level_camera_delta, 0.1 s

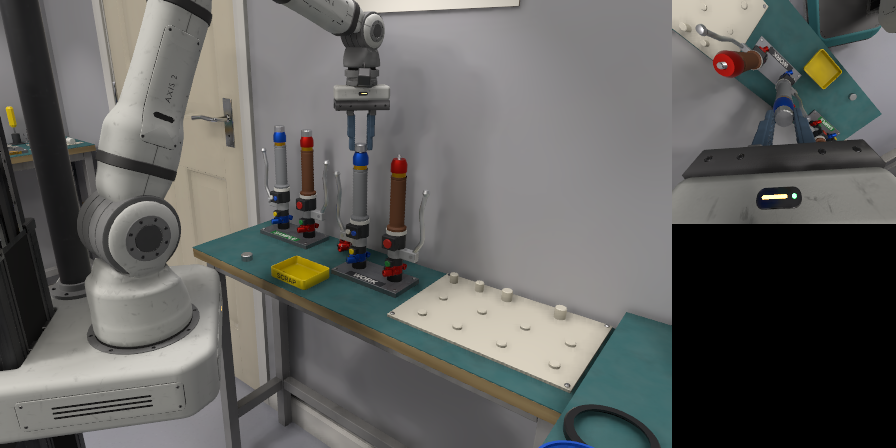R 51 207 1042, 0 100 0, -100 0 -10, 26. Camera 499, 0 35 94, 100 0 0

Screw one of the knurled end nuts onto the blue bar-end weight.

R500501500500556501510
